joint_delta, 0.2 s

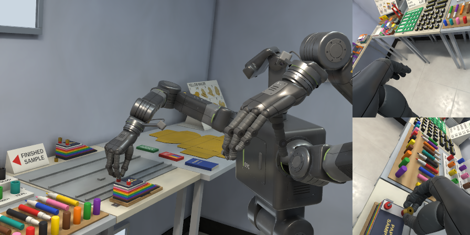R joints 117 50 -105 114 81 -54 36, 499 -134 93, 0 0 -100, 83 55 0, 7, tips 15 36 124, 23 58 125, 6 59 124, -10 43 55, -22 42 51. L joints 19 112 24 87 110 -89 6, 381 495 354, 0 0 -100, -100 0 0, 96, tips 15 12 123, 21 -106 124, 4 -106 125, -13 -107 122, -28 -104 102. Torso joints 211. Base. Camera 788 1195 556, -32 -93 -19, -95 31 10

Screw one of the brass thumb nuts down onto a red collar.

R525450475538376384838493t501507498i499496498m501496499r500500500l500500500 L499499499502499501501500 T501 B500500500
